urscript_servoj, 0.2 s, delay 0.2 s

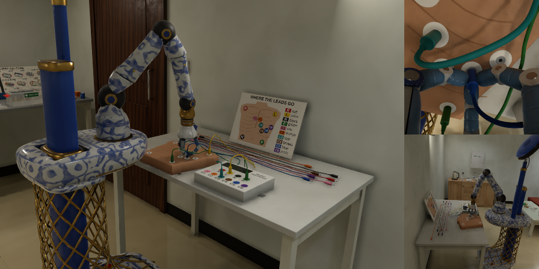R joints 35 33 13 132 -26 16 99, 363 -135 60, 0 -1 -100, -14 -99 1, 7, tips 0 -13 132, 12 7 132, -7 4 132. Torso joints 590. Base. Camera -713 -1258 614, 69 66 -28, 70 -72 3
servoj([0.6141, 0.5799, 0.2207, 2.3119, -0.4599, 0.2862, 1.7267])
rq_move(242)
set_thumb([0.000, -0.013, 0.132])
set_index([0.012, 0.007, 0.132])
set_middle([-0.007, 0.004, 0.132])
set_torso([0.590])
set_base([0.000, 0.000, 0.0000])

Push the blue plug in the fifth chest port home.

servoj([0.5907, 0.6111, 0.1928, 2.3049, -0.4715, 0.2590, 1.7383])
rq_move(247)
set_thumb([0.000, 0.005, 0.119])
set_index([-0.010, -0.006, 0.112])
set_middle([0.013, -0.007, 0.111])
set_base([0.000, 0.000, -0.0002])
